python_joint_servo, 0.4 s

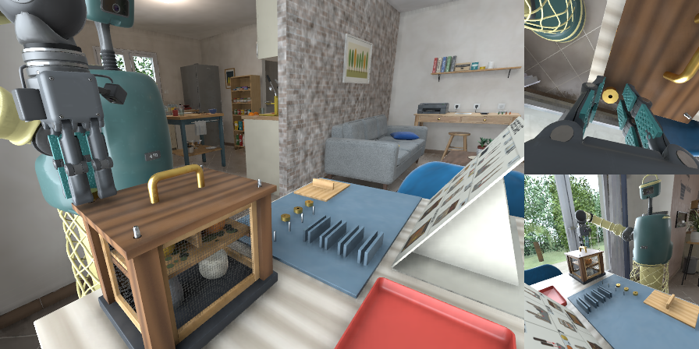R joints 156 63 34 120 -66 -84 -38, 581 -381 218, 1 -1 -100, 99 -16 1, 33. Torso joints 490. Base. Camera 970 -546 328, -49 82 -29, 86 50 -3
arm.servo_j([2.726, 1.100, 0.594, 2.096, -1.148, -1.463, -0.672])
arm.gripper.move(0.033)
torso.move(0.490)
base.move(0.000, 0.000, 0.000)

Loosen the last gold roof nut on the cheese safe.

arm.servo_j([2.799, 1.046, 0.485, 2.099, -1.110, -1.396, 0.151])
torso.move(0.491)
